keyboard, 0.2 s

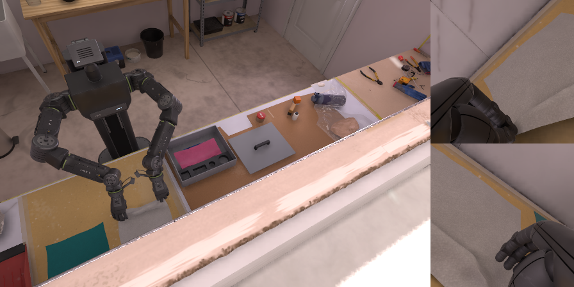R -340 1212 410, 4 100 -1, 20 -2 -98, 38, tips 12 14 105, 18 65 105, 3 64 106, -10 65 102, -23 67 92. L -187 1186 473, -3 100 -2, -41 1 91, 0, tips 13 -37 104, 18 -40 105, 6 -44 107, -11 -38 103, -23 -39 92. Base. Camera 1248, 6 83 56, 100 -7 0

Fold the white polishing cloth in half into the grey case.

R> f11 w1
